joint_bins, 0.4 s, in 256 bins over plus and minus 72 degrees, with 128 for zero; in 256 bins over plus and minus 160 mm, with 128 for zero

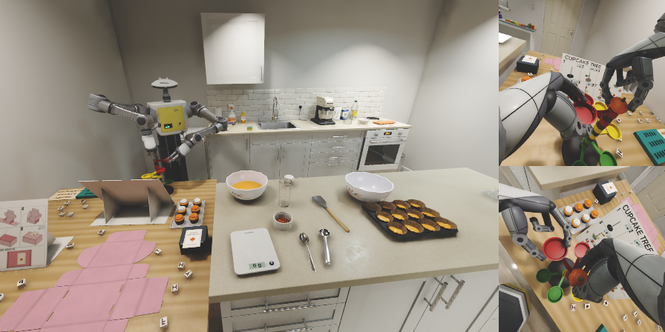R joints 101 71 -102 111 95 -65 64, 615 -277 283, -45 5 -89, 89 -8 -45, 34, tips 14 25 134, 26 76 136, 7 75 135, -11 47 60. L joints 72 29 -75 92 66 -22 79, 651 -196 252, -35 -74 -57, -90 43 0, 48, tips 13 -17 134, 26 -79 135, 7 -84 135, -11 -47 60. Torso joints 772. Base. Camera 2029 -485 779, -75 51 -41, 57 82 -1

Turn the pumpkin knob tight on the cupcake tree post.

133 127 122 131 130 116 216 47 128 128 128 128 128 128 128 128 128 128 128 128 128 128 128 128 129 128 128 82 128 128 128 128 128 128 128 128 128 128 128 128 127 128 128 128
